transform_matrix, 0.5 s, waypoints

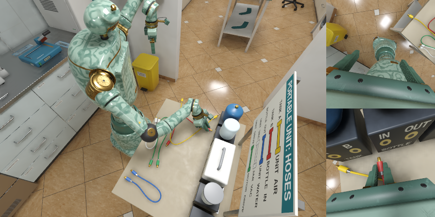R 616 -263 18, 51 -23 -83, -43 -90 -1, 15. L 290 138 336, 0 0 -100, 0 -100 0, 110. Base. Camera 380 -740 898, -4 58 -81, 100 1 -4
right matrix: 0.743 -0.432 0.511 0.616 -0.365 -0.902 -0.232 -0.263 0.561 -0.015 -0.827 0.018; gripper: 0.015
left matrix: 1.000 0.001 0.000 0.290 0.001 -1.000 0.000 0.138 0.000 0.000 -1.000 0.336; gripper: 0.110
base: 0.000 0.000 0.000

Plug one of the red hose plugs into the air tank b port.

right matrix: 0.744 -0.433 0.509 0.610 -0.365 -0.901 -0.233 -0.247 0.560 -0.013 -0.829 0.044; gripper: 0.000
left matrix: 1.000 0.001 0.000 0.291 0.001 -1.000 0.000 0.138 0.000 0.000 -1.000 0.336
